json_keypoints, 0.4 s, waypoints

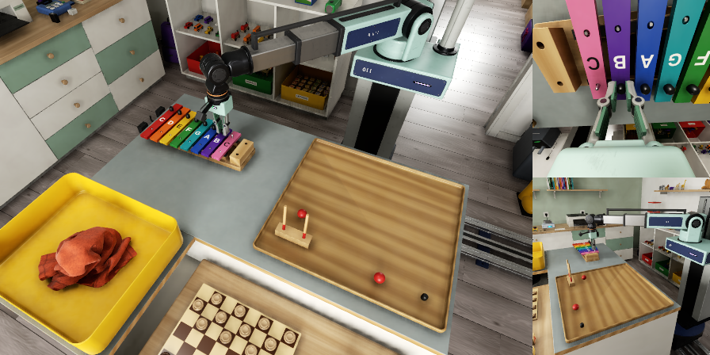R 632 -423 65, 0 0 -100, -3 -100 0, 14. Camera 1326 92 812, -58 -29 -76, -45 89 0
{"arm": {"points": [632.6, -422.6, 185.3, 632.9, -405.7, 65.3, 631.8, -439.5, 65.3]}}

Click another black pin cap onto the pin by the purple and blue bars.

{"arm": {"points": [632.0, -422.4, 187.3, 633.1, -400.6, 67.3, 631.7, -444.5, 67.3]}}
